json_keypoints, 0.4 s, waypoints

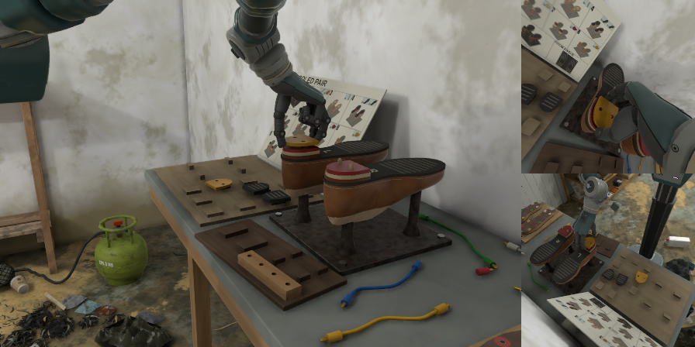R 531 -147 1011, 0 0 -100, 100 -5 0, 57, tips 15 11 125, 24 83 126, 7 83 125, -10 41 59, -22 41 53. Base. Camera 51 -860 1226, 46 83 -32, 87 -49 0
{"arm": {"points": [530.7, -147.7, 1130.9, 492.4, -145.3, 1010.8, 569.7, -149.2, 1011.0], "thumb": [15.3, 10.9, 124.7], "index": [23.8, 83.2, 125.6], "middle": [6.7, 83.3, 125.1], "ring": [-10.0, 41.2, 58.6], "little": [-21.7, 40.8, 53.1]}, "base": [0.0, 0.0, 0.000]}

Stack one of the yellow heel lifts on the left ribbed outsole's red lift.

{"arm": {"points": [530.3, -147.4, 1127.3, 492.2, -145.1, 1007.2, 569.1, -149.0, 1007.5], "thumb": [15.7, 10.2, 124.7], "ring": [-10.0, 41.3, 58.4], "little": [-21.4, 40.8, 53.0]}}
